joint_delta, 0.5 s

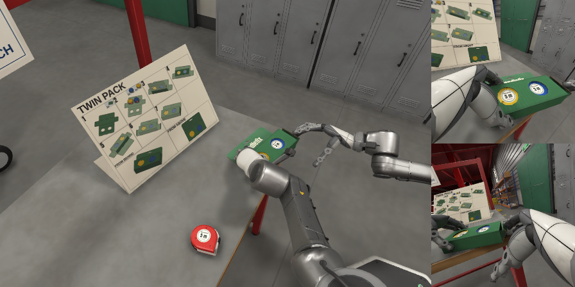R joints -13 9 -17 112 -25 -28 86, 560 -212 864, 65 51 -56, 73 -63 27, 104, tips 9 -10 133, 25 114 134, 7 116 134, -12 113 131. L joints 64 29 -87 82 46 -20 79, 685 -87 869, -20 -54 -82, -93 36 0, 72, tips 11 -7 134, 25 -95 136, 7 -95 135, -11 -95 131. Torso joints 784. Base. Camera 583 493 1618, 26 -60 -75, -92 -40 0

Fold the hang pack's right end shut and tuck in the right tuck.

R510515483496479475506499t500500500i499495501m499496501r500500500 L505499493496510507493485t501463494i499520499m500512498r500504500 B500500500
